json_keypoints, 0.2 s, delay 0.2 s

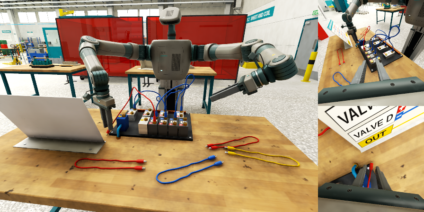R 683 -283 910, -5 3 -100, -56 -83 1, 34. L 704 236 1101, -31 -78 -54, -93 36 2, 34. Base. Camera 1429 88 1327, -93 -12 -36, -13 99 0
{"right": {"points": [689.2, -286.0, 1030.0, 698.6, -260.4, 910.1, 668.0, -305.3, 910.4]}, "left": {"points": [741.5, 329.0, 1166.8, 678.8, 245.3, 1101.9, 729.5, 225.8, 1100.8]}, "base": [0.0, 0.0, 0.000]}

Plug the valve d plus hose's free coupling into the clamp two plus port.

{"right": {"points": [689.0, -286.6, 1009.3, 698.6, -260.8, 889.3, 667.9, -305.7, 889.6]}, "left": {"points": [741.8, 329.1, 1166.4, 679.1, 245.4, 1101.7, 729.9, 225.9, 1100.6]}}
